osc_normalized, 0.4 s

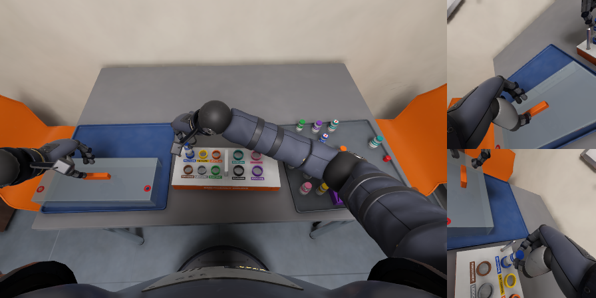R 479 110 843, 3 3 -100, 66 75 4, 5, tips 16 33 124, 16 61 125, 7 45 62, -10 43 56, -22 42 51. L 386 379 865, 0 0 -100, -100 0 0, 26, tips 15 -26 124, 24 -67 125, 7 -67 126, -10 -40 66, -21 -39 60. Base. Head -1 58. Camera 119 0 1376, 53 -1 -85, -1 -100 0

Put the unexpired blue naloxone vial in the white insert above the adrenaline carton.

[-0.006, -0.008, -0.105, 0.010, -0.010, 0.000, 1.00, 0.000, 0.000, 0.000, 0.000, 0.000, 0.000, 0.000, 0.000, 0.000, 0.000, 0.000, 0.000, 0.000, 0.000, 0.000, 0.000, 0.000, 0.000, 0.000, 0.000, 0.000, 0.46, 0.000, 0.000, 0.000, 0.000, 0.000, 0.000, 0.000, 0.000, 0.000, 0.000, 0.000, 0.000, 0.000, 0.000, 0.000, 0.000, 0.000, 0.000, 0.000, 0.000]
